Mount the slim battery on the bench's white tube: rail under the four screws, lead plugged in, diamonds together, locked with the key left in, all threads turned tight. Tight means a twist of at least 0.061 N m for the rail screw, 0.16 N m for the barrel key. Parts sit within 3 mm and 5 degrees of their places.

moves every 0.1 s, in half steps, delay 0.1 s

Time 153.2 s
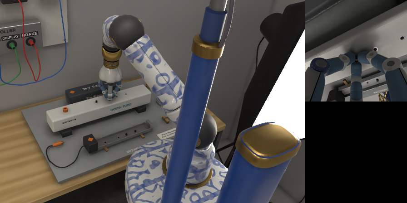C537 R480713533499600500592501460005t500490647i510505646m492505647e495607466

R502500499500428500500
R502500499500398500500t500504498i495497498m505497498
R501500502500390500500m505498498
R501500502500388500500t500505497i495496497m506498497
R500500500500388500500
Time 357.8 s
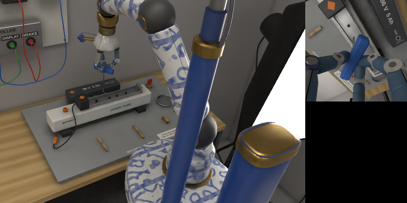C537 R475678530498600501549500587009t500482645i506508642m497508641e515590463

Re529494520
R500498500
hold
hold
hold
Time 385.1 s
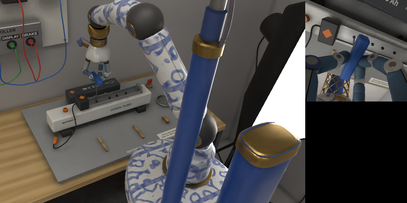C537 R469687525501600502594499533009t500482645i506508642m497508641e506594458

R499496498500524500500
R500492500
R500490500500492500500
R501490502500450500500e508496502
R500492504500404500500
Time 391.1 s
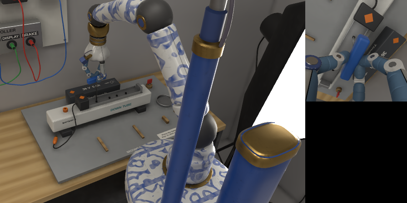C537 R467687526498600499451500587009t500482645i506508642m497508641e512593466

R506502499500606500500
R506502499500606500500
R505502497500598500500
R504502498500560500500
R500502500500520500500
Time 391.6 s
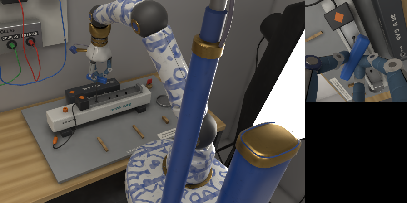C537 R468687526498600501551500586009t500482645i506508642m497508641e508593461

R500502500
hold
R500500500500502500500
R502500499499518498500
R501502497499538498500
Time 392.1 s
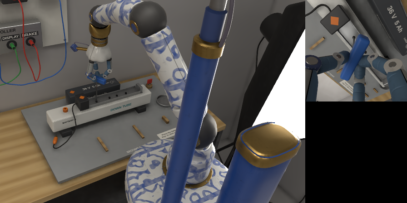C537 R468687526498600501555500583009t500482645i506508642m497508641e508593461

R501502497500546500500e486506487
R501500497500548500500
R501500497500548500500
R501502497500548500500
R501502497500548500500
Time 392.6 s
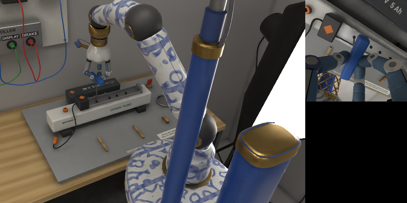C537 R469687525500600501587500550009t500482645i506508642m497508641e505595458

R501500497500548500500
R501500497500548500500
R501500497500548500500
R499500498500548500500
R499500498500548500500
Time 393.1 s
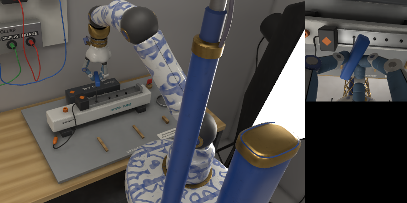C537 R469687525500600501600500505009t500482645i506508642m497508641e502596455

R499500498500548500500
R501500497500548500500
R499500498500548500500
R498500496500548500500
R499500498500546500500
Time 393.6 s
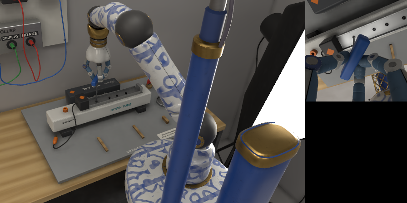C537 R469687524501600501592499460009t500482645i506508642m497508641e499598453

R499500498500546500500
R499500498500548500500
R497500499500548500500
R497500499500548500500e481514490
R497500499500544500500
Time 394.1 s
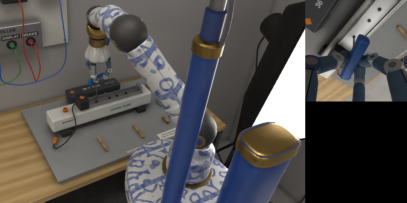C537 R468687524502600500564499423009t500482645i506508642m497508641e495601451

R499500498500528500500
hold
hold
hold
R501500502500484500500
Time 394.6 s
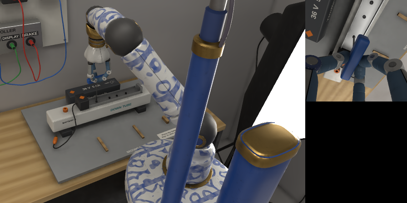C537 R468687523502600500550499413009t500482645i506508642m497508641e494602450

R501500502500472500500
R500498500500480500500
R500494500500492500500
R500492500
R502490499500492500500
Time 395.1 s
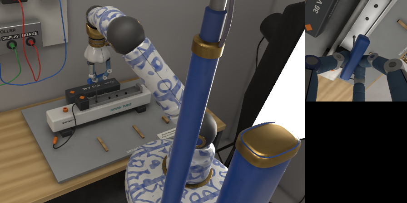C537 R468686524502600500562499421009t500482645i506508642m497508641e495601451

R503488501500454500500
R504488503500414500500
R505486504500394500500
R503486505500390500500
R501486506500392500500
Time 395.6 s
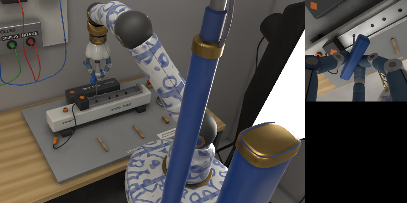C537 R469684524501600501594499466009t500482645i506508642m497508641e500597453

R501486506500392500500
R500486504498390501500
R500486504498390501500
R497486504500390500500e517494514
R496488505500398500500
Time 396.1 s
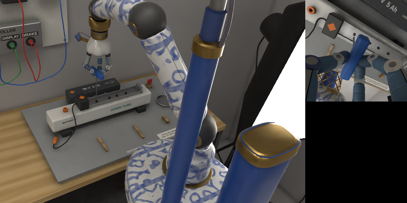C537 R469680525499600501577500564009t500482645i506508642m497508641e509592458

R496492502500436500500
hold
hold
hold
R500512500500500500500
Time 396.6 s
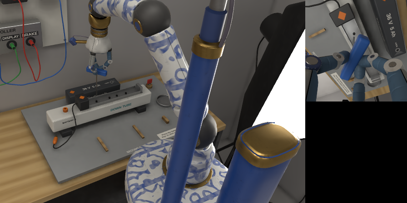C537 R468678526499600501537500593009t500482645i506508642m497508641e510592460

R502524499
R502528499
R500526500
R500520500
R502514499
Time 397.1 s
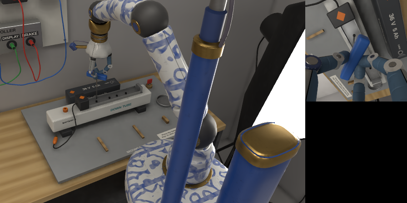C537 R468685526499600501537500593009t500482645i506508642m497508641e509593461

R500510500
R500510500
hold
hold
R502500499500520500500
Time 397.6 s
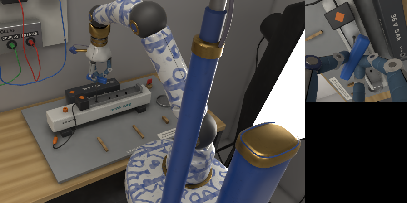C537 R468687526499600501537500593009t500482645i506508642m497508641e508594461

R502500499500542500500
R501500497500548500500
R501500497500548500500
R501500497500550500500
R501500497500550500500
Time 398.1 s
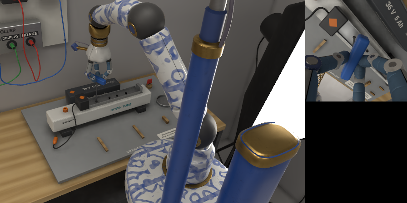C537 R469687525499600501570500572009t500482645i506508642m497509641e506594459

R503500496500548500500
R501500497500546500500
R502500499500536500500
R500500500500494500500
hold
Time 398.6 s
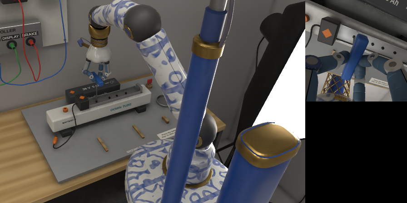C537 R469687525500600502591499541009t500482645i507507643m498509641e505595457

hold
hold
hold
R500500500500514500500
R500500500500524500500
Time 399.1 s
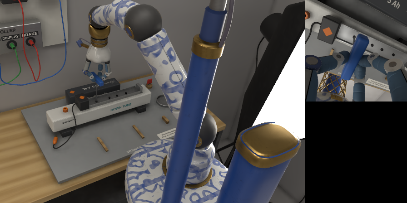C537 R469687525500600502589499545009t500482645i507507643m498509641e505595457

R500500500500518500500
hold
hold
R500500500500486500500
R498502501500472500500t500529482i473482474m523482476
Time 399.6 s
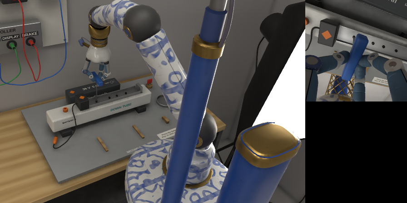C537 R469687525500600502592499539009t500482645i507507643m498509641e504595457

R499502503500480500500t500511495i489493493m509493493
Rt500499500i500500501m501500500
Rt500499500i501500500m499500500
R502502499499500498500t500499500i501500500m499500500
Rt500499500i501500499m499500500
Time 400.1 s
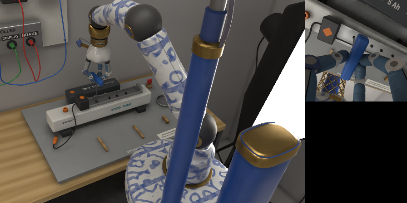C537 R469687525500600502587499550014t500479645i509509644m496510642e505595458

Rt500494500i506503500m493503501
Rt500486500i515507501m480507503
Rt500481501i520509503m472509504
Rt500481501i522510502m474509503
Rt500482501i520510502m479509502
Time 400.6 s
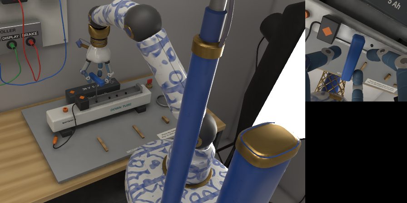C537 R469687525500600502587499550050t500462646i525516646m474517645e505595458

Rt500483501i519510501m482509501
Rt500483500i517510500m483509500
Ri512507500
Rt500496500
hold
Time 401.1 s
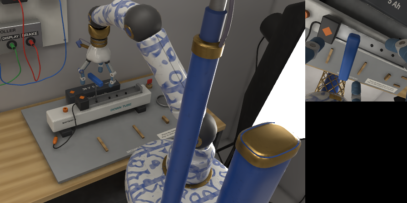C537 R469687525500600502587499550104t500438647i551530647m449529646e505595458

Rt500501500
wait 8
R500498500
hold
hold
hold
hold
hold
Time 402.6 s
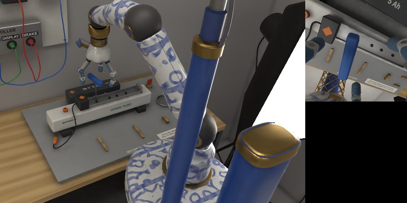C537 R469687525500600502587499550105t500439647i552530647m448530646e505595458

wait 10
R500498500
hold
hold
hold
hold
hold
R501500502497494504500
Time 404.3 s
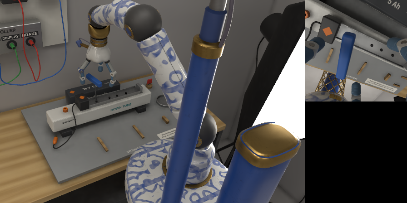C537 R469687525500600502587499550105t500439647i552530647m448530646e505595458

R504500503495486507500
R505502504492476514500
R506506506487466518500
R507506508486460524500
R507506508487458526500
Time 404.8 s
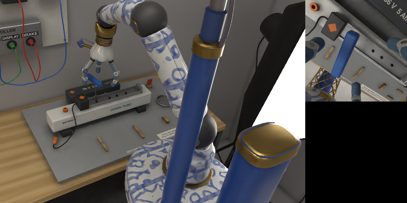C537 R469688526489599493573513567105t500439647i552530647m448530646e509594462

R507506505489460529500
R506506506490460531500
R506506506492460532500
R506506506492460532500
R507508505495460532500
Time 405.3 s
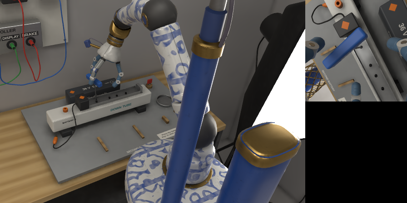C537 R470689527467590473531537587105t500439647i552530647m448530646e517596476

R507508505497462536500
R505506504498464538500
R506506506501466538500
R505508504501468538500
R505506504501470534500e511526537
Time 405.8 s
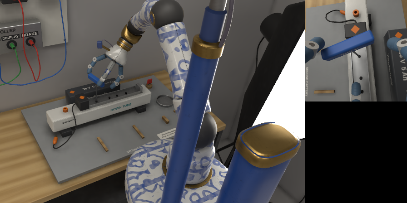C537 R471691528450577460490541591105t500439647i552530647m448530646e522600486

R504504503501478527500
R503504501502488517500
R502500499500494509500
R500500500499498503500
hold
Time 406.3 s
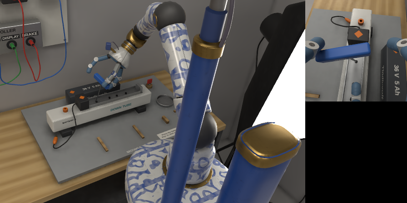C537 R472691528443567453470537588105t500439647i552530647m448530646e525604492

hold
hold
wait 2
R505500497502498504500
R509502495506494511500
R515504494510490518500
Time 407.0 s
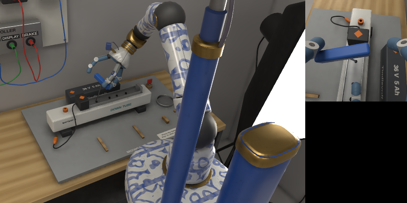C537 R472691528443567453469536588105t500439647i552530647m448530646e525604492

R518506492512486521500
R517504493511488519500
R511502496507492512500
R505502497503496505500
hold
